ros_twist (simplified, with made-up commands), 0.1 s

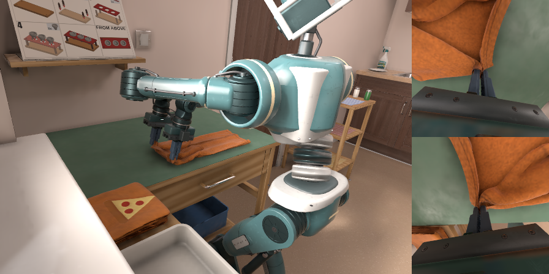R 341 241 42, 0 23 -97, -2 -97 -23, 4. L 500 238 39, 0 25 -97, 2 97 25, 6. Base. Camera -413 746 516, 69 -60 -39, -63 -77 7

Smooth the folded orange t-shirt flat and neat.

right_twist: {linear: {x: 0.006, y: 0.015, z: -0.033}, angular: {x: 0.00, y: 0.00, z: 0.00}}
right_gripper: {position: 0.000}
left_twist: {linear: {x: 0.000, y: 0.020, z: -0.026}, angular: {x: 0.04, y: -0.05, z: 0.01}}
left_gripper: {position: 0.005}
cmd_vel: {linear: {x: 0.000, y: 0.000}, angular: {z: 0.00}}
